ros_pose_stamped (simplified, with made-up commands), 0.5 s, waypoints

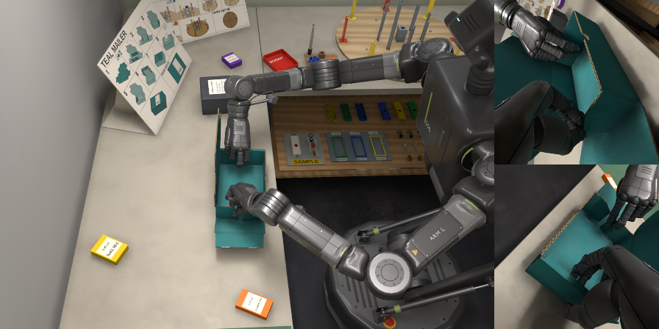R 602 -130 799, 7 -7 -100, -2 100 -7, 30, tips 15 24 125, 24 69 126, 6 69 125, -10 41 71, -21 39 60. L 625 78 805, 45 -6 -89, -8 99 -10, 0, tips 14 -40 124, 24 -49 125, 5 -54 125, -10 -43 55, -22 -42 51. Base. Camera 664 887 1922, -5 -66 -75, -100 5 2
right_pose: {position: {x: 0.6017, y: -0.1305, z: 0.7985}, orientation: {x: -0.011, y: 0.999, z: -0.037, w: 0.034}}
right_gripper: {position: 0.0300}
right_thumb: {thumb_x: 0.0155, thumb_y: 0.0242, thumb_z: 0.1247}
right_index: {index_x: 0.0241, index_y: 0.0692, index_z: 0.1257}
right_middle: {middle_x: 0.0065, middle_y: 0.0691, middle_z: 0.1248}
right_ring: {ring_x: -0.0103, ring_y: 0.0411, ring_z: 0.0705}
right_little: {little_x: -0.0211, little_y: 0.0389, little_z: 0.0597}
left_pose: {position: {x: 0.6250, y: 0.0778, z: 0.8055}, orientation: {x: -0.051, y: 0.971, z: -0.042, w: 0.228}}
left_gripper: {position: 0.0000}
left_thumb: {thumb_x: 0.0139, thumb_y: -0.0400, thumb_z: 0.1238}
left_index: {index_x: 0.0235, index_y: -0.0493, index_z: 0.1251}
left_middle: {middle_x: 0.0053, middle_y: -0.0541, middle_z: 0.1246}
left_ring: {ring_x: -0.0100, ring_y: -0.0433, ring_z: 0.0554}
left_little: {little_x: -0.0218, little_y: -0.0416, little_z: 0.0508}
base: {forward: 0.0000, left: 0.0000, turn_left: 0.000}

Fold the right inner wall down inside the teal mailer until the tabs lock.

right_pose: {position: {x: 0.6033, y: -0.1440, z: 0.8471}, orientation: {x: -0.007, y: 1.000, z: -0.006, w: 0.004}}
right_gripper: {position: 0.0304}
right_thumb: {thumb_x: 0.0158, thumb_y: 0.0239, thumb_z: 0.1248}
right_index: {index_x: 0.0241, index_y: 0.0691, index_z: 0.1258}
right_middle: {middle_x: 0.0063, middle_y: 0.0685, middle_z: 0.1244}
right_ring: {ring_x: -0.0103, ring_y: 0.0401, ring_z: 0.0671}
right_little: {little_x: -0.0209, little_y: 0.0389, little_z: 0.0597}
left_pose: {position: {x: 0.6255, y: 0.0789, z: 0.8045}, orientation: {x: -0.052, y: 0.971, z: -0.041, w: 0.228}}
left_thumb: {thumb_x: 0.0219, thumb_y: -0.0774, thumb_z: 0.1026}
left_index: {index_x: 0.0168, index_y: -0.0276, index_z: 0.1131}
left_middle: {middle_x: 0.0049, middle_y: -0.0364, middle_z: 0.1135}
left_ring: {ring_x: -0.0102, ring_y: -0.0437, ring_z: 0.0552}
left_little: {little_x: -0.0214, little_y: -0.0416, little_z: 0.0508}
base: {forward: 0.0001, left: -0.0001, turn_left: 0.000}
